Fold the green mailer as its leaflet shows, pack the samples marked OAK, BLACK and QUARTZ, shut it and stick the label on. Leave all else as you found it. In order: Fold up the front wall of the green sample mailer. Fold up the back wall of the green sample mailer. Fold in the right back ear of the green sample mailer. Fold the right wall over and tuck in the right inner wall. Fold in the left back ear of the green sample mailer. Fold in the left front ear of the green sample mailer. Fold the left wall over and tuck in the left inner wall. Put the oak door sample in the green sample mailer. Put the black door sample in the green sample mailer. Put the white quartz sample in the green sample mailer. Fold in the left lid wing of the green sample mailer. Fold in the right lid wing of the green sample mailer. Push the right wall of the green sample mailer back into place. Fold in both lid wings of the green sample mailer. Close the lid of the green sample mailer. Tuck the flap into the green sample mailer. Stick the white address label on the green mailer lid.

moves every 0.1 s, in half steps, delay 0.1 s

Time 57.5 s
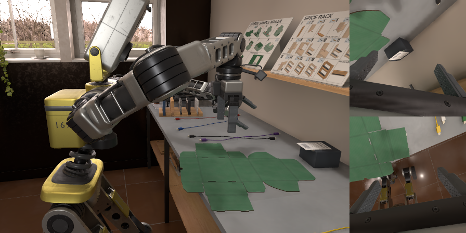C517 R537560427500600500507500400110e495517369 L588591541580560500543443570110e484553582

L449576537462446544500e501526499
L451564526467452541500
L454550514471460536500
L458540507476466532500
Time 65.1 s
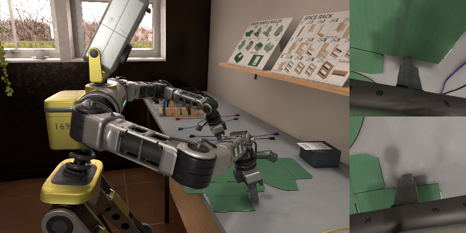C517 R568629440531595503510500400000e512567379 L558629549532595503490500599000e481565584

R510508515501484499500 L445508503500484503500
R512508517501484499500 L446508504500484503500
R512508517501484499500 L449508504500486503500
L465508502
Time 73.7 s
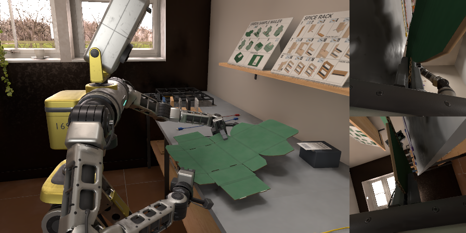C517 R517616462526507596487599496003e453604357 L558609523506512401466407487003e485590569

R504492504483500550500 L498506487512504467500
R507492504485500549500e579424481 L498506487512504467500
R509492505485500549500e569438494 L497508486512504467500
R511494505483500553500e562450504 L497508486510504466500
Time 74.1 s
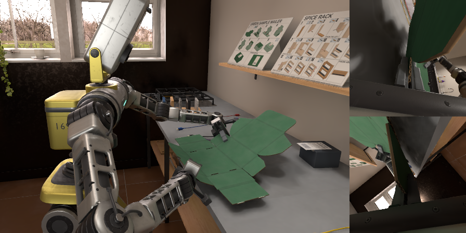C517 R518614462522527594453587486003e469586349 L558611521507519402445419480003e483590570

R516496507480500556500e558464514 L497508486510504463500
R519500509481500559500e554484524 L495510487509504464500
R517502511482502560500 L495512487509504467500
R520502511483502559500 L495512487508504469500
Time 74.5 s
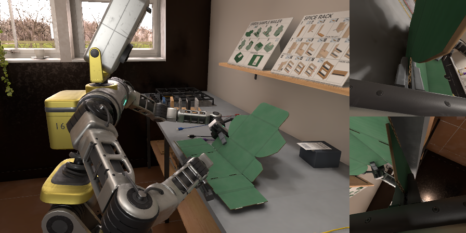C517 R521613463507547588422557476003e481578351 L557613519509525404426437477003e481591572

R523502511483502559500 L495512487508504469500
R524504512483502559500 L494512489508504471500
R526508511485502557500 L494512489506504473500e487504507
R526510511486502558500 L495510490505504477500
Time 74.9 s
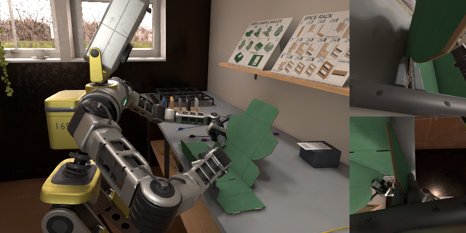C517 R526614464486556581405515474003e492577358 L556616517512528405414456476003e478593573

R526510511485502560500 L495508490504502481500
R526510511486502558500 L497508492502502486500
R526510511486500558500 L497506494501502490500
R524514509486500558500
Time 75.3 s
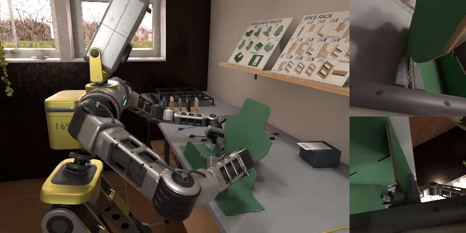C517 R531616465463554575408470476003e502579369 L556617516513529405408467477003e477594573

R522514509487500551500 L498502496501500496500
R512510508492500531500
R500504506499500504500 L500502497501500499500
R487496502508500471500e486490465
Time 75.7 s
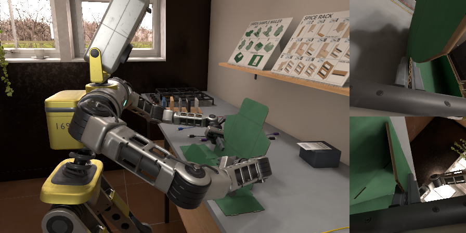C517 R535618466447546571421442480003e509581382 L556618516514529405408469477003e476594573

R477492498514500447500e470486436
R472492495518500437500
R469496495518498437500
R469500495518498437500
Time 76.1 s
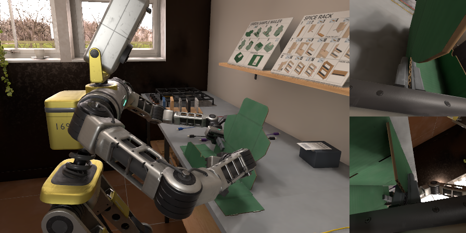C517 R530616465468556577405478477003e503578370 L556618516514529405408469477003e476594573

R469504495516498436500
R472508495516498436500
R474510495515498443500
R484508499509498467500
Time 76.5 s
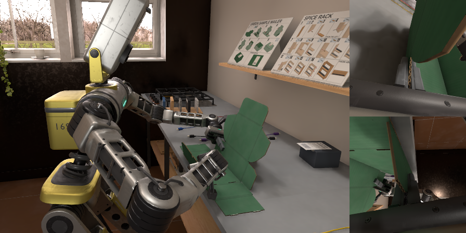C517 R524616464495555583407527477003e491578357 L556617516514529405408469477003e476594573

R496506502504498490500
R500504503501498499500
hold
R500504503500498500510
hold
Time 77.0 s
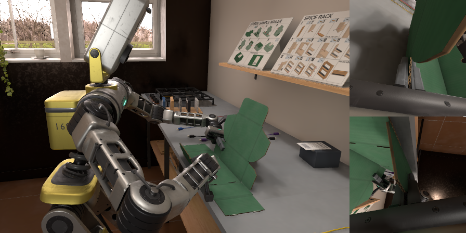C517 R523616463500553585410536478003e487578355 L556617516514529405408469477003e476594573

hold
hold
R504500493494502497497
R513506460471506492500
